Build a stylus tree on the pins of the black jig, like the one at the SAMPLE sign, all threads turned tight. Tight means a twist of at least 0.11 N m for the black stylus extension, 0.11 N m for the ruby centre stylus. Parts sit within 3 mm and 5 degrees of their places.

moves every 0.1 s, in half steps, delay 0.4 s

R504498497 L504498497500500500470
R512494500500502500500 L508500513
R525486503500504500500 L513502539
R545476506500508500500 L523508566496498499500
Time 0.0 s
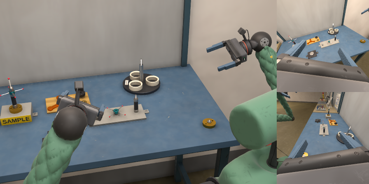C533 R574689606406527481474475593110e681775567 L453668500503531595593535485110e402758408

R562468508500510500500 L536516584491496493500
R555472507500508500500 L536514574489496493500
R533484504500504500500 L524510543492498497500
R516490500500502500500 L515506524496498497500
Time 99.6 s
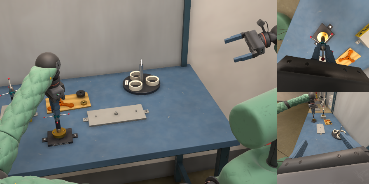C533 R592680609404528492484474595110e693770565 L414718553500600500439500579017e393696432

L502496500500590500500
L502496500500600500500e502500514
L504498499500602500500
L504498497500604502500
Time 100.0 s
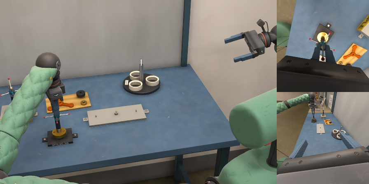C533 R592680609404528492484474595110e693770566 L414718553500600500469500595017e393696432

L504496497500606502500
L502496500500606500500e502500512
L502498500500602500500
L502496500500602500500
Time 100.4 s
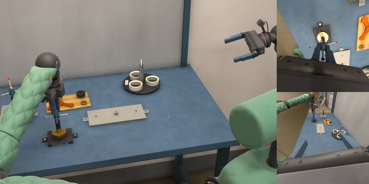C533 R592680609404528492484474595110e693770566 L414718553500600500543500590017e393696433

L502498498500604500500
L502498498502604500500
L504498497502602500500e501498508
L504498499500602500500
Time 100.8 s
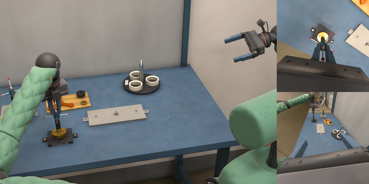C533 R592680609404528492484474595110e693770566 L414718553500600500594500533017e393697433

L502498500500602500500
L502498500500602500500
L504498499500602500500
L504498499500604500500e502500514
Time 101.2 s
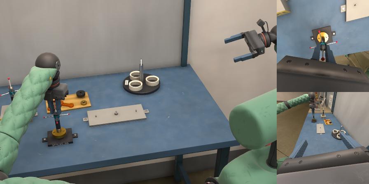C533 R592680609404528492484474595110e693770566 L414718553500600500590500457017e393697433

L502498500502602500500
L502498498502602500500
L502498498500602500500
L504498499500602500500
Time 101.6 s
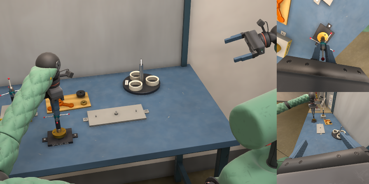C533 R592680609404528492484474595110e693770566 L414718553500600499533499406017e393698433

L504498499500602500500e502498514
L504498499500604500500
L502498500500604500500
L502498500500598500500
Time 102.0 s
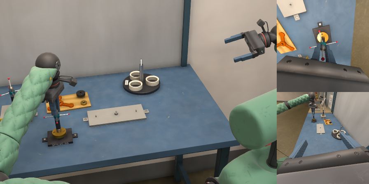C533 R592680609404528492484474595110e693770566 L414718553500600500459500409017e393699434

L502498498500588500500
L504498497500562500500e501496510
L504498499500528500500
hold
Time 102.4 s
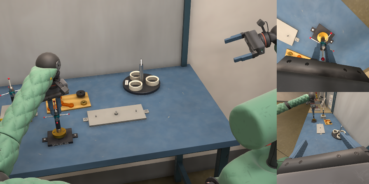C533 R592680609404528492484474595110e693770566 L414718553500600499407500463017e393699434

hold
hold
L502498498500494500510
L502498498502482500509
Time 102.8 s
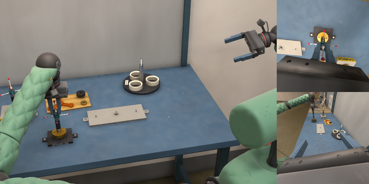C533 R592680609404528492484474595110e693770566 L414718553500600499400500491017e393699434

L502498500502462500500
L502498500500442500500
L504498499500420500500
L504496497500404500500
L504494497500396500500
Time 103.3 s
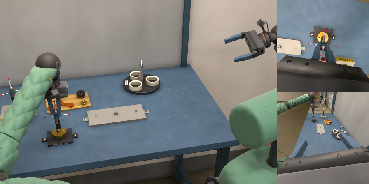C533 R592680609404528492484474595110e693770566 L414718553500600500402500482017e393699433

L502494498500398500500e501496508
L502496500500398500500
L504494499500398500500
L504498499500398500500
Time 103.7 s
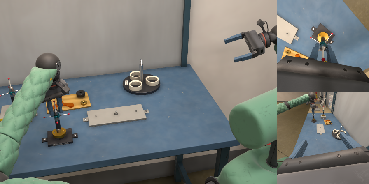C533 R592680609404528492484474595110e693770566 L414718553500600500432500427026e393699433

L502496498500398502500e501498508
L502496498500398502500
L504496497500400500500
L504496499500400500500e501496510
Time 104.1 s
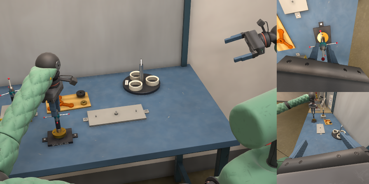C533 R592680609404528492484474595110e693770566 L414718553501600500502500400026e393699433

L502496500500396500500
L502496498500396500500
L502496498500396500500
L502496498500396500500e501496510
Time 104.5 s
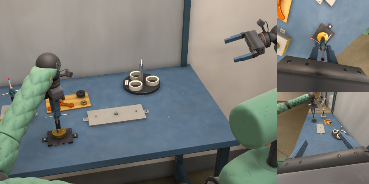C533 R592680609404528492484474595110e693770566 L414718553500600500571500430026e393698433

L502496500500396502500
L502496500500398502500
L504496499500398500500
L502496498500396500500e501496510
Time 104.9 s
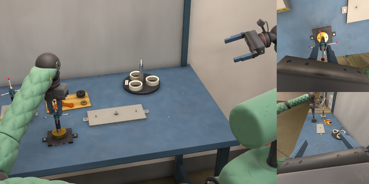C533 R592680609404528492484474595110e693770566 L414718553501600500600499501026e393697433

L502496498500396500500
L504496497500396500500
L504496499500398500500e502498512
L502496500500398500500
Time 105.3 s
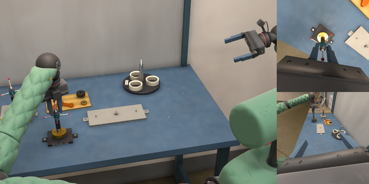C533 R592680609404528492484474595110e693770565 L414718553500600500571500570026e393697433

L502496498500398500500
L502496498500408500500
L502496498500426502500e502496512
L504496499500454500500
